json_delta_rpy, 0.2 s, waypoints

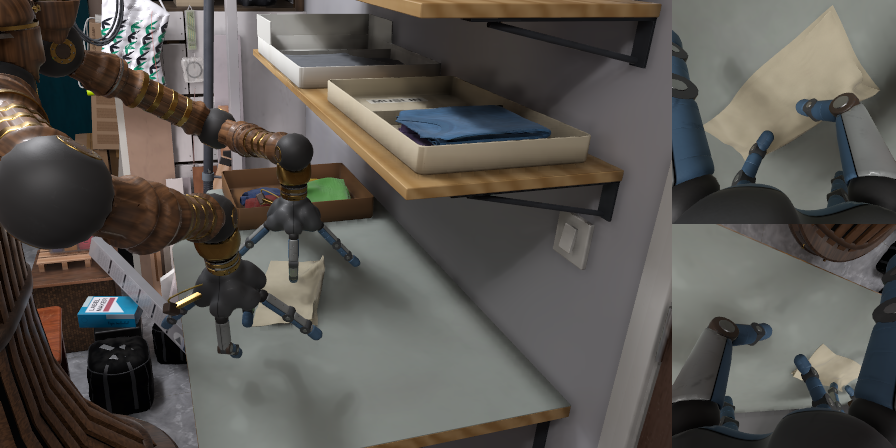R 439 -262 870, 15 22 -96, 35 90 27, 54, tips 0 -37 179, 146 0 157, 0 37 179, -146 0 157. L 582 8 858, 0 0 -100, 16 99 0, 54, tips 0 37 179, 146 0 158, 0 -37 179, -145 0 159. Camera 379 -1275 1552, 21 89 -41, 98 -22 3

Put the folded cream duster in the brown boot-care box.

{"right": {"position": {"x": -0.1, "y": 0.1, "z": -0.2}, "thumb": {"thumb_x": 0.0, "thumb_y": -0.1, "thumb_z": 0.1}, "index": {"index_x": 0.5, "index_y": 0.0, "index_z": 0.0}, "middle": {"middle_x": 0.0, "middle_y": 0.5, "middle_z": -0.1}, "ring": {"ring_x": -0.1, "ring_y": 0.0, "ring_z": -0.1}}, "left": {"position": {"x": -6.2, "y": -6.1, "z": 0.0}, "rotation": {"roll": 0.1, "pitch": 0.0, "yaw": -4.8}, "thumb": {"thumb_x": 0.0, "thumb_y": 0.2, "thumb_z": 0.0}, "index": {"index_x": 0.8, "index_y": 0.0, "index_z": -0.3}, "middle": {"middle_x": 0.0, "middle_y": -0.1, "middle_z": 0.0}, "ring": {"ring_x": -2.2, "ring_y": 0.0, "ring_z": -1.5}}}
